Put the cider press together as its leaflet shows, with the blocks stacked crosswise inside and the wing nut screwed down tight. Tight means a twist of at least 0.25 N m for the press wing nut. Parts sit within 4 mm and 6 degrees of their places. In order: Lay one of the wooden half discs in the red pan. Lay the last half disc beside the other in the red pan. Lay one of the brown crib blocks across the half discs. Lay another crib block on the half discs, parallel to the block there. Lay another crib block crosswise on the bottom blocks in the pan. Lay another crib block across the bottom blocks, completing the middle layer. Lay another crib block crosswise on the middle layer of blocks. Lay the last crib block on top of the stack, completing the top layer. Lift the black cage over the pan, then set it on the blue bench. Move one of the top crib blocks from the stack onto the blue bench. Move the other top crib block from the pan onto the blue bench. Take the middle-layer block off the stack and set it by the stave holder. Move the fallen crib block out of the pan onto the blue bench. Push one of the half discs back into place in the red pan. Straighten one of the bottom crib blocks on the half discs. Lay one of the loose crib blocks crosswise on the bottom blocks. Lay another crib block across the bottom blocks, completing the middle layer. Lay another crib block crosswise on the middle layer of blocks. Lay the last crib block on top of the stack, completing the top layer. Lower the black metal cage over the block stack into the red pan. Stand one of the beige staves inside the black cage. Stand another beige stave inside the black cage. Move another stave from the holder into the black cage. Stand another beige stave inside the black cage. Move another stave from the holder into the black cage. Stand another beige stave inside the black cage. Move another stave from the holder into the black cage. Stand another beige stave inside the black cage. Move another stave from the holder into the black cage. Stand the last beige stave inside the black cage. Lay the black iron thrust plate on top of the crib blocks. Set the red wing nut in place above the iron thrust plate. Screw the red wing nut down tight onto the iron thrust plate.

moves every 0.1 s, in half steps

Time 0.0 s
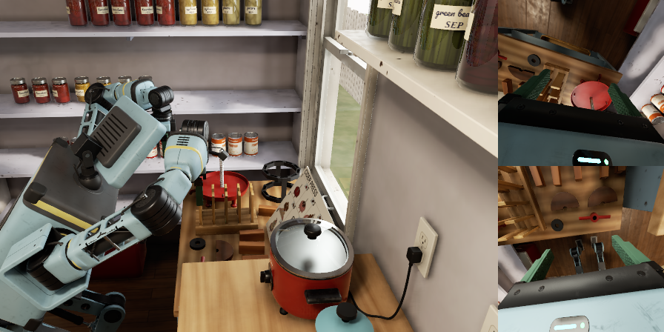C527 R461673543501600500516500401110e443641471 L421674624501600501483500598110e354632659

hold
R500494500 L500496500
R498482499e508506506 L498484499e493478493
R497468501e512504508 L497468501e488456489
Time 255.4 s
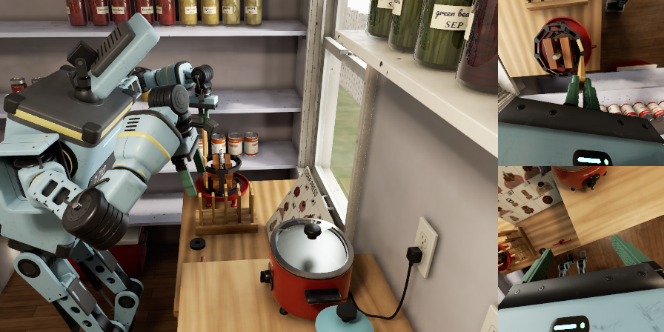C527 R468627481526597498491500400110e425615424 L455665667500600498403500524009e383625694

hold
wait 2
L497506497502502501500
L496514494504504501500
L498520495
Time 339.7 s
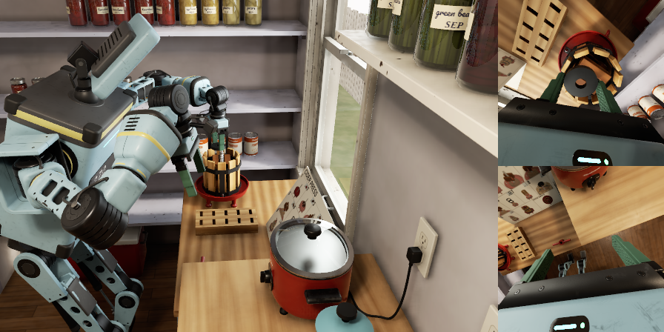C527 R468627481526597498491500400110e425615424 L470682654500600500458500591059e402626691

L511520555
L507518530
L504508514503500499500
L502502505
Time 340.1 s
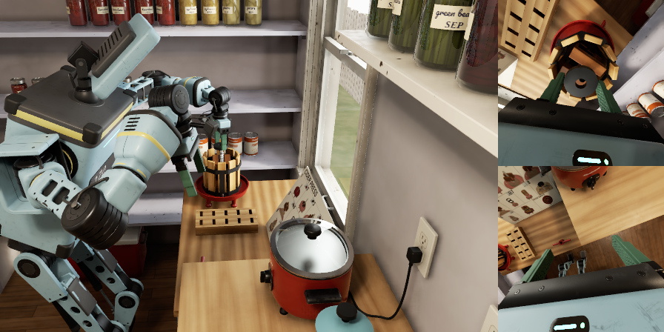C527 R469627481526597498491500400110e425615424 L471685660500600500459500591059e400626691

hold
L500500500
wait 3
L499502502
L501508503500502500500
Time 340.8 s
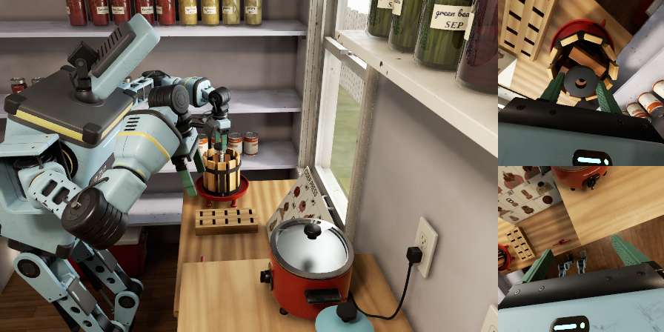C527 R469627481526597498491500400110e425615424 L471686660500600500459500591059e400626691

L501510504502502501500
L501510504
L501514503
L500516500
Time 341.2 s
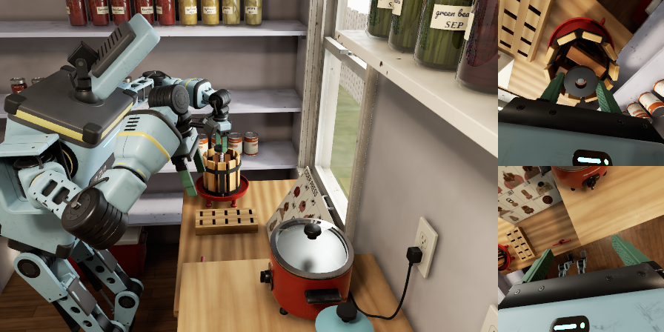C527 R469627481526597498491500400110e425615424 L472688661500600501460499592059e401627691

L500510500
hold
hold
hold
L500514500
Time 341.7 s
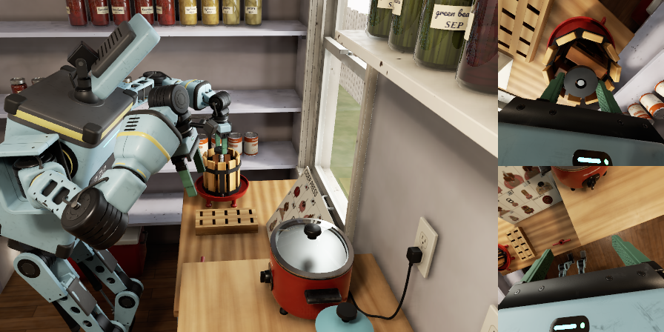C527 R469627481526597498491500400110e425615424 L472690661500600501460499592059e401627691

L499530502
L499538502
L500534500
L500526500
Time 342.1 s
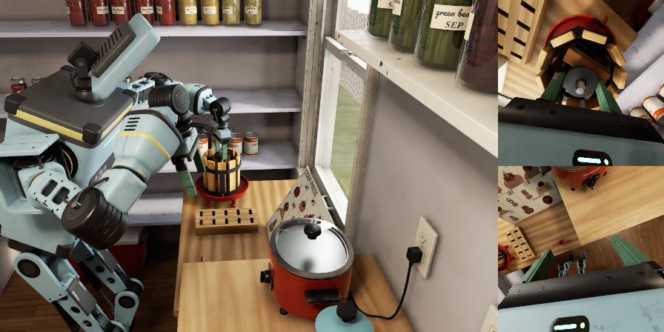C527 R469627481526597498491500400110e425615424 L472697661499600501460499592059e402628691

L500516500
L500508500
hold
L500502500500500500500
hold
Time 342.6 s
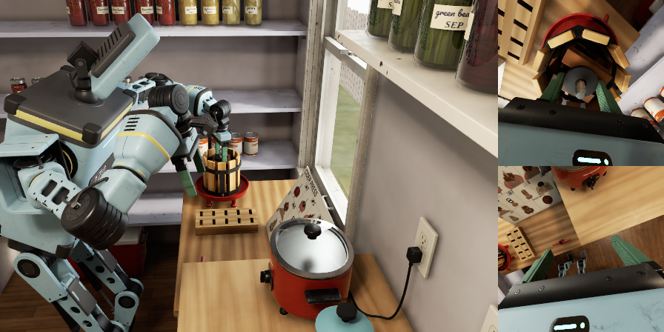C527 R468627481526597498491500400110e425615424 L472699661499600501460498592059e402628690

L500504500500500500512
hold
L500500500
L500470500
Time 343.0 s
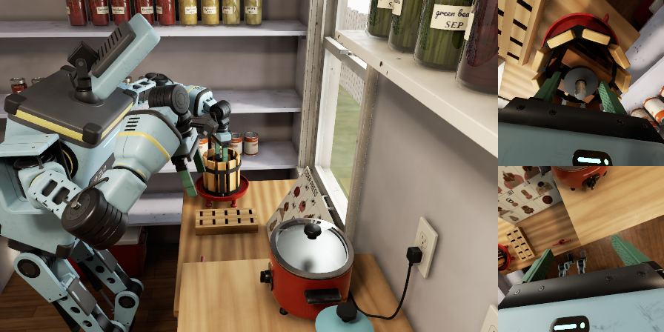C527 R469627481526597498491500400110e425615424 L472699661499600501460498592071e402629690

L501440498
L498432487500498500500
L498444470500494500500
L496476439499486502500e523490495
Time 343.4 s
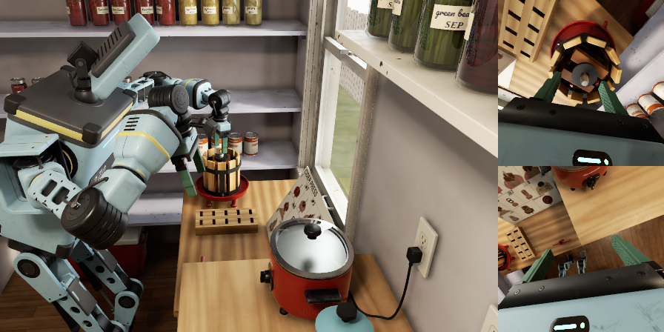C527 R468627481526597498491500400110e425615424 L471687658500600502458498591071e402627691

L495508411499478502500e538500488
L493522398500474500500e548508483
L492528396499474502500e553510480
L492526396499476502500
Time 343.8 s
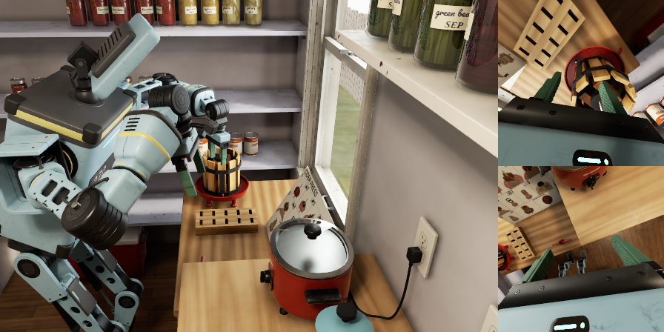C527 R468627481526597498491500400110e425615424 L469691635499600501441498581071e411627687

L494526396500476500497
L493526398500476500500
L491526397500474500500
L492526396500474500500
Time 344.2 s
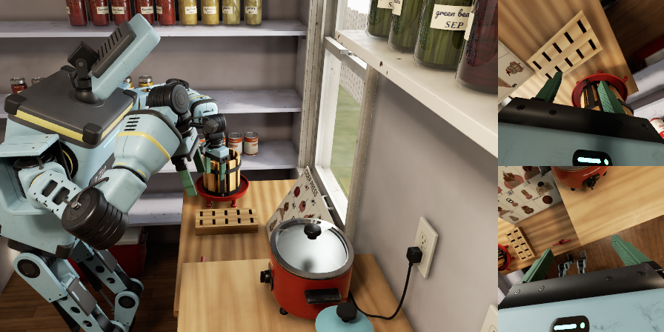C527 R468627481526597498491500400110e425615424 L467697612499600501427499569068e426632679

L494528396500476500500e570520444
L493530398500476500500
L494532401500474500500
L492536402500474500500
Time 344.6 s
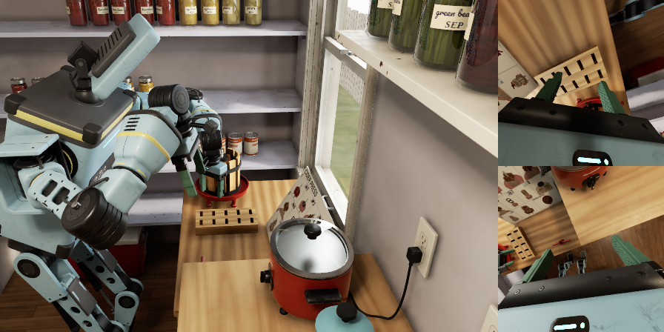C527 R468627481526597498491500400110e425615424 L466702593499600501417499556068e441637665

L494538403498476499497
L494540403498476499500
L494542403500474500500
L494542403501474498500e535534411
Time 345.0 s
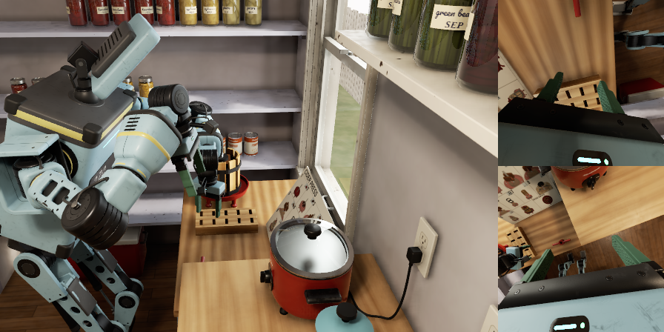C527 R468627481526597498491500400110e425615424 L464712569499600500407499537065e451646647

L494542403501476498500e530532409
L494542403500476500500
L491544404500476500500
L493542404499476497500
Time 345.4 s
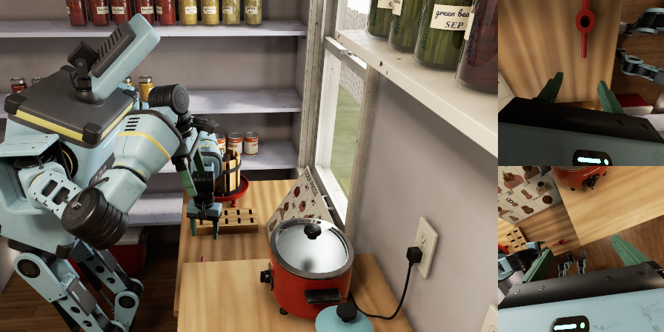C527 R469627481526597498491500400110e425615424 L462721548499600501402499520065e455653627

L493542404499476497500
L493538411498478499500
L495534422500480500500
L498524446501486498500
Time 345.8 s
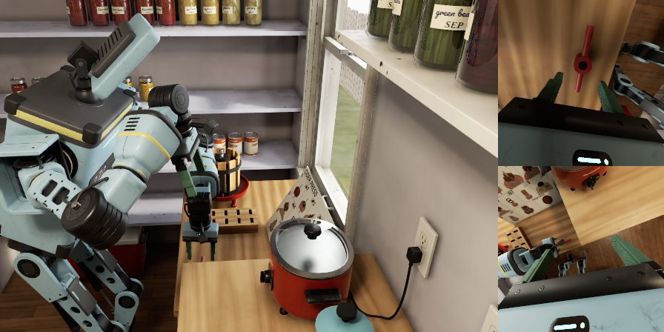C527 R468627481526597498491500400110e425615424 L460729530499600500400499504065e454660608

L497512471499494497500
L500504489498498499500
hold
hold
hold
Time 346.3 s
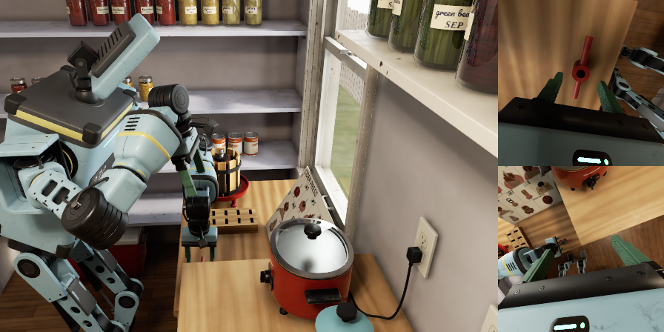C527 R468627481526597498491500400110e425615424 L460730527500600500400500502065e453661604

L501520496
L501540490501498498500
L501550492
L501544496
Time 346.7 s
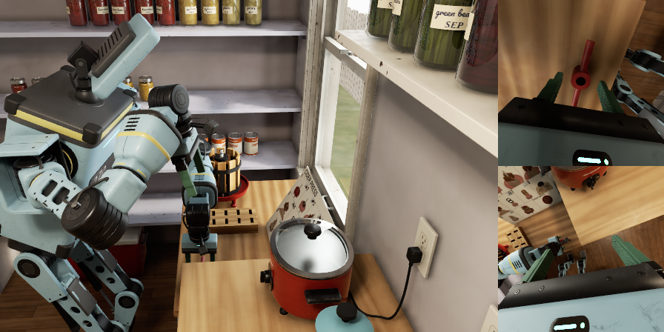C527 R468627481526597498491500400110e425615424 L460737526500600500400500501065e452664601

L500534500
L500520500
L500510500
hold
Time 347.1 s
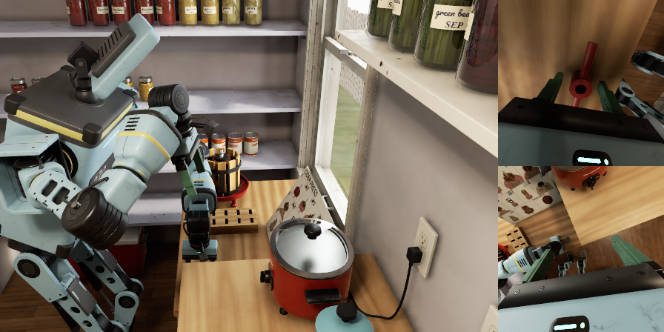C527 R468627481526597498491500400110e425615424 L460742526500600500400500501065e450667600

hold
hold
L500500500500500500463
hold
hold
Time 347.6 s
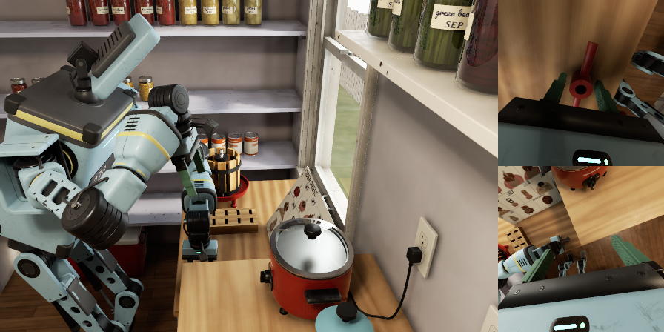C527 R468627481526597498491500400110e425615424 L460742526501600500400501501045e450667600

hold
hold
hold
L501482504
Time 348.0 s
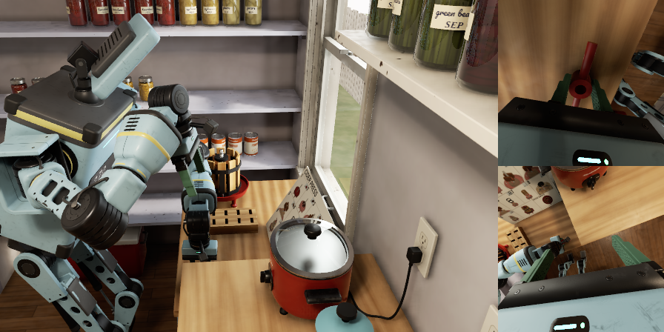C527 R468627481526597498491500400110e425615424 L460742526501600500400501501037e450667600

L500452511
L502434530500496500500
L504436563499490502500
L505444589499488502500
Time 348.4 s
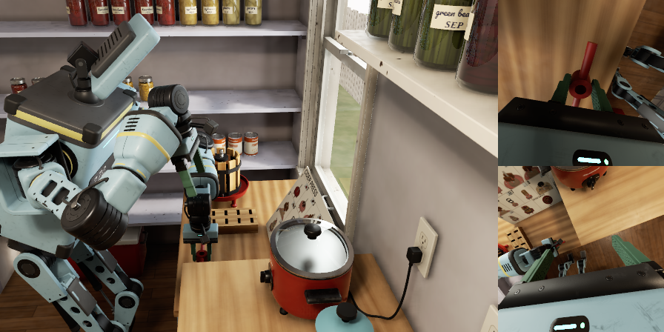C527 R468627481526597498491500400110e425615424 L461730536500600499400500497037e454662610

L507448596502488501500
L507448596502488501500
L506448593499488502500
L507450596499488502500
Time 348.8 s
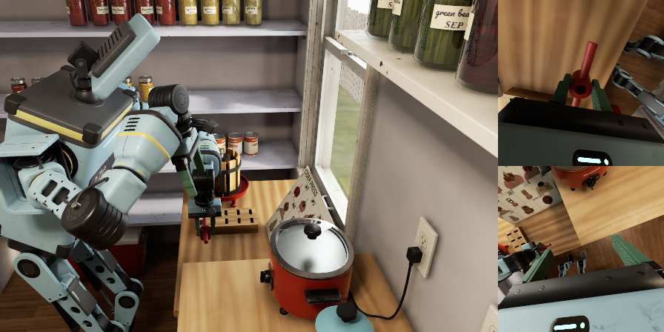C527 R469627481526597498491500400110e425615424 L462719556500600499401500488037e454656631

L507450596502486501500
L508450594500486500500
L506450593500488500500
L507450596500488500500
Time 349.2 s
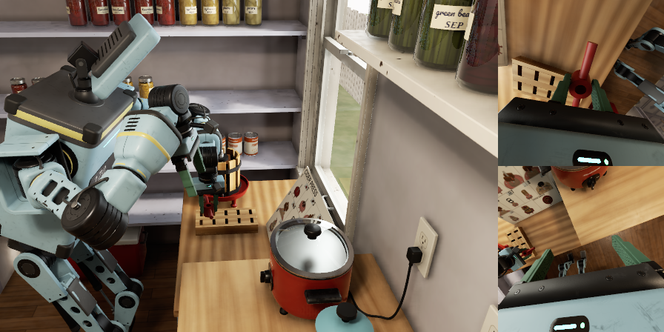C527 R469627481526597498491500400110e425615424 L464708577500600500402500478037e448649650

L507452596502488501500
L507454596500488500500e452458577
L506456597500488500500e446458575
L506458597500486500500e440464570
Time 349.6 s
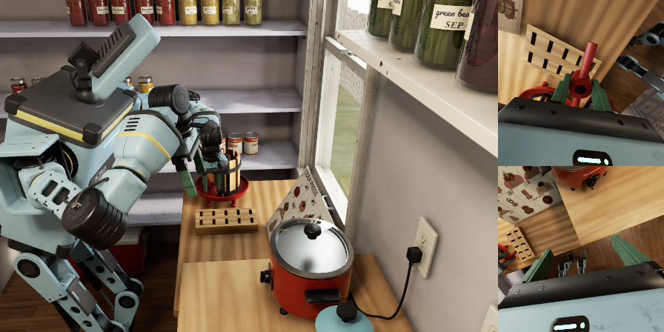C527 R469627481526597498491500400110e425615424 L466700595500600500404500470037e438640668

L506462597499486502500e436468562
L507462600500488500500e433468557
L507464600500488500500e434470551
L507466600500488500500e434474543
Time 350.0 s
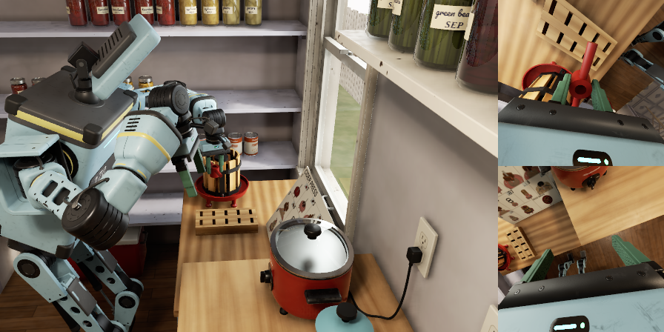C527 R469627481526597498491500400110e425615424 L468692619500600499408500460037e423634681

L509464601500488500500e434474538
L507466602500488500500
L505466601500488500500
L507464600500488500500
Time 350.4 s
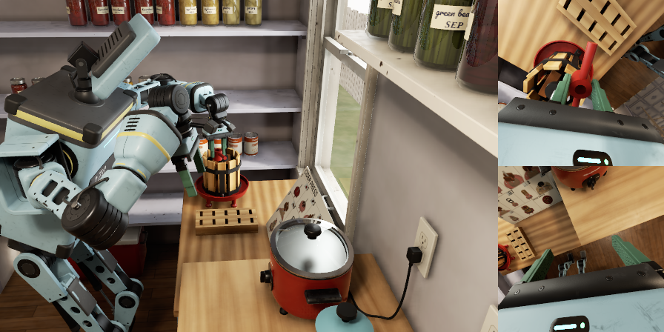C527 R469627481526597498491500400110e425615424 L470684641500600499412499452037e409629688

L507464600500488500500
L505476589500488500500
L504494567503492499500
L504504542503494499500
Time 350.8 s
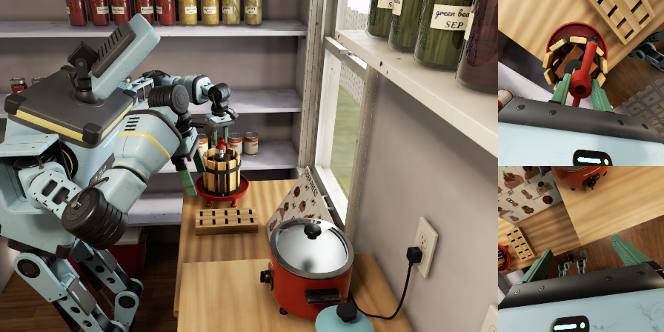C527 R468627481526597498491500400110e425615424 L471681658500600500416500446037e401626691

L503504522
L500502511
hold
hold
L500498500
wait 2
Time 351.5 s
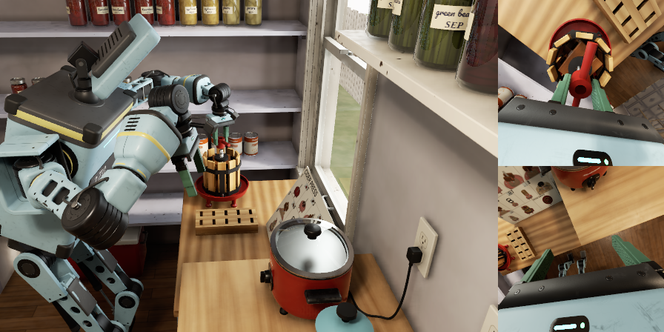C527 R469627481526597498491500400110e425615424 L472682661500600500416500445037e400626691

L502504501
L503510499502498501500
L503512499
L503510499502500501500
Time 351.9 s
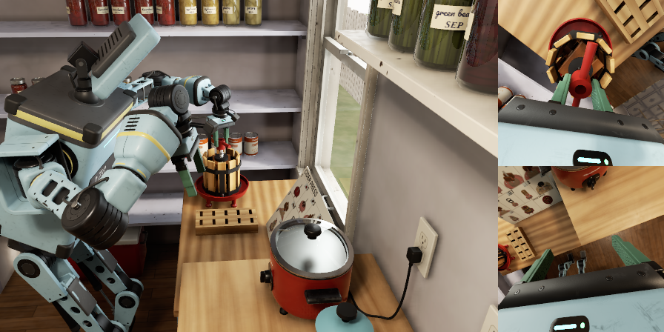C527 R469627481526597498491500400110e425615424 L472684661500600501417500444037e401627691

L502512501
L500512500500508500500
L499508502500546500500
L499506502500588500500
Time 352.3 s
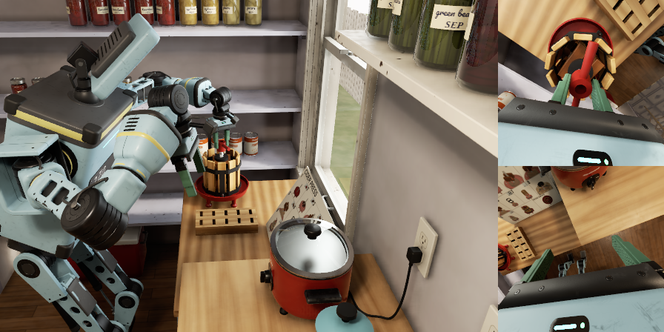C527 R468627481526597498491500400110e425615424 L472686660500600501410500457037e401627691

L499506502500608500500
L499506504500612500500
L501506504501614498500
L501506504501614498500
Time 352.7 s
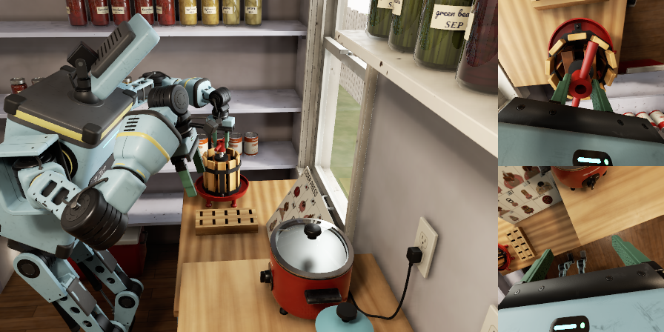C527 R468627481526597498491500400110e425615424 L472686660500600501407499536037e401627691

L501506504501614498500
L502506505501614498500
L502506505501614498500
L503506503501606498500e499494502
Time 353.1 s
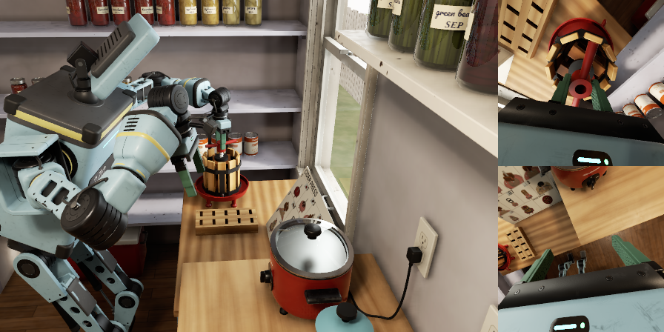C527 R468627481526597498491500400110e425615424 L471686661500600501455499589037e400627691

L503504503501566498500
L504504501501524498500
hold
hold
L502498501500500500500
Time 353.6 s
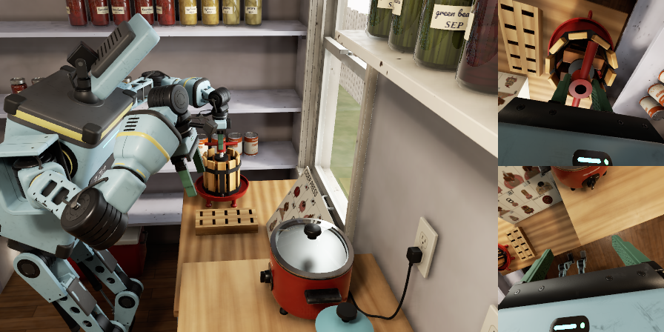C527 R468627481526597498491500400110e425615424 L471686661500600501493499600037e400627691

hold
hold
hold
L500498500
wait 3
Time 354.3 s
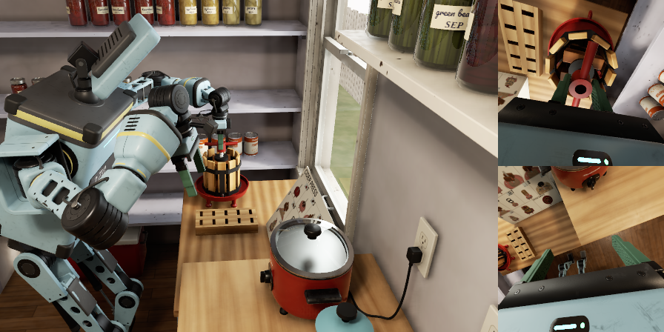C527 R469627481526597498491500400110e425615424 L471686661500600501493499600037e400627691

L500500500500500500513
hold
hold
hold
L500496500
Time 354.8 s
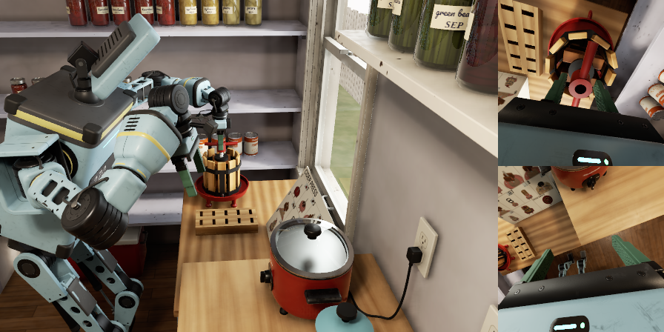C527 R468627481526597498491500400110e425615424 L471686661500600501493499600050e400627691

L504474501498502499500
L510458508496502499466
L523468525
L535488540500500500460
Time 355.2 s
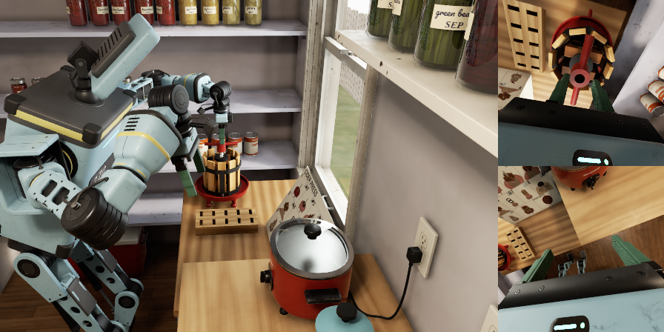C527 R468627481526597498491500400110e425615424 L474680663501600500494500600034e401626691

L539502545500500500466
L535512540
L521530524
L513540498
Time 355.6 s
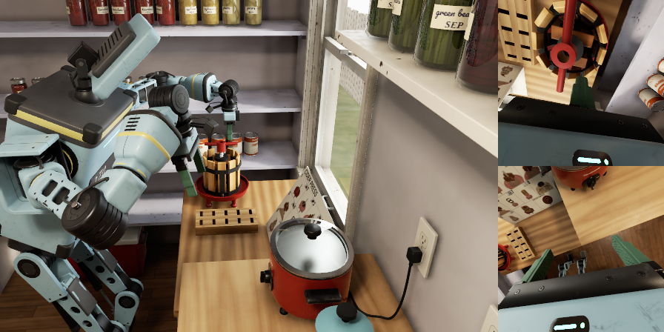C527 R469627481526597498491500400110e425615424 L481683671500600499494501600000e405627690

L522528448
L524512407
L486504394502500501500
L439502407
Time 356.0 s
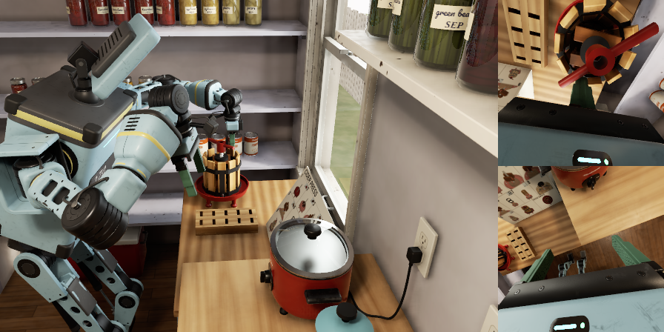C527 R469627481526597498491500400110e425615424 L483687655500600500494500600000e411630687

L401500457
L389502510
L410502564
L449502597
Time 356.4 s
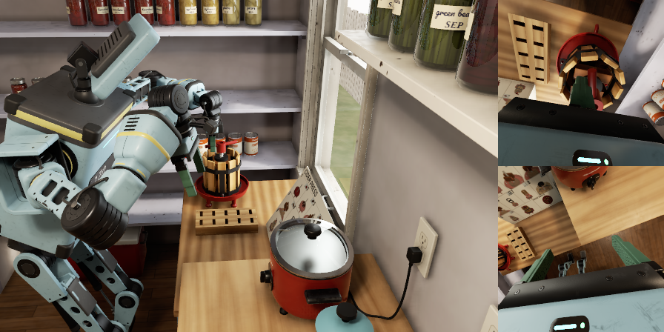C527 R468627481526597498491500400110e425615424 L464687652501600500494500600000e394625693

L507502606
L558502594
L597502551
L611502496e603524477
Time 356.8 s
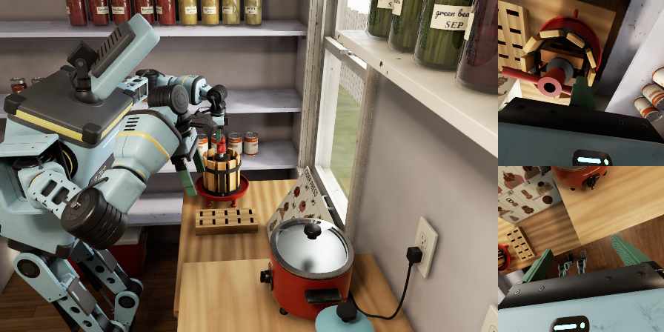C527 R468627481526597498491500400110e425615424 L472688673500600499494501600000e396626692

L593502439e599520471
L555500403
L496502391
L444502404
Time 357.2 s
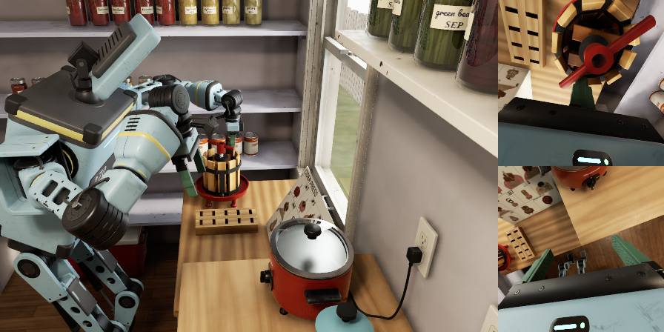C527 R469627481526597498491500400110e425615424 L483688655500600500494500600000e412630687

L403502449
L390502500
L406502556
L442502594
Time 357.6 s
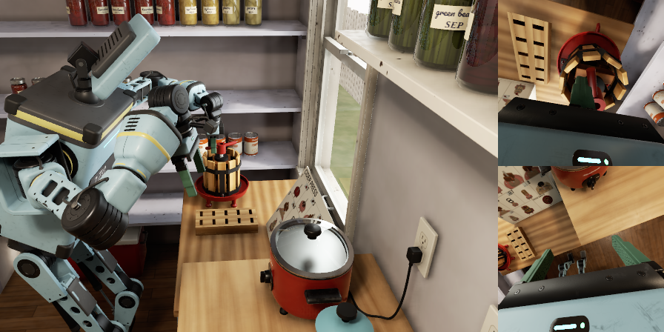C527 R468627481526597498491500400110e425615424 L465688652501600501494500600000e395626692

L498502609
L552502599
L595504556
L611504505
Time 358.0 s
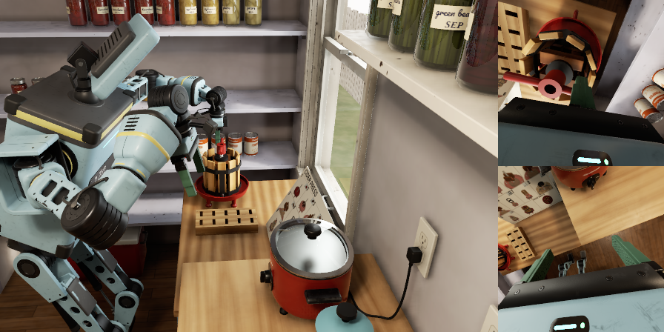C527 R468627481526597498491500400110e425615424 L471689673500600500494500600000e396626692

L597502447e597522472
L561502405e575514473
L504500391e534504487
L450502400
